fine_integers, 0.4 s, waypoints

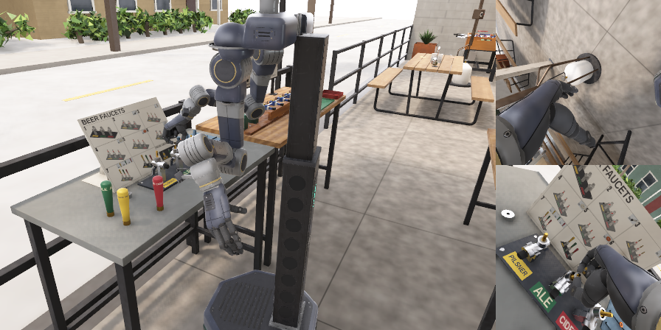R 422 -52 123, -2 0 -100, 99 14 -3, 3, tips 17 33 107, 18 58 108, 6 45 65, -10 43 57, -22 41 52. L -28 463 138, -58 -43 -69, 5 -87 50, 96, tips 15 12 123, 21 -106 124, 4 -106 125, -13 -107 122, -28 -104 102. Base. Camera -269 1202 682, 26 -87 -42, -96 -30 3
42171,-5206,12311,-20494,-23590,297,343,1741,3298,10654,1829,5826,10786,630,4456,6462,-974,4269,5715,-2179,4118,5184,-2849,46255,13828,24966,-1536,-8253,9600,1504,1200,12308,2110,-10567,12423,401,-10621,12530,-1255,-10690,12154,-2815,-10437,10222,0,0,0

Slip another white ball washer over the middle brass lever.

42125,-5067,11081,-20494,-23582,282,41,1767,3536,10494,1904,5363,10542,630,4466,6465,-980,4283,5689,-2119,4037,5249,-2849,46240,13836,24975,-1531,-8256,9600,1504,1200,12308,2110,-10567,12423,401,-10621,12530,-1255,-10690,12154,-2815,-10437,10222,-8,-6,0
